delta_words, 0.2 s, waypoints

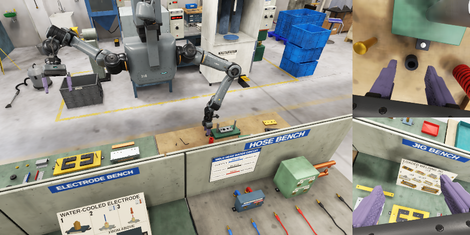R -602 508 884, 15 81 -57, -77 -26 -58, 94. L 226 1175 1279, 0 100 0, 24 0 -97, 49. Base. Camera 2072, -2 62 78, 100 3 0

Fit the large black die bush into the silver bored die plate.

R right 0 L right 1 down 3 tipaway 0 B500500500
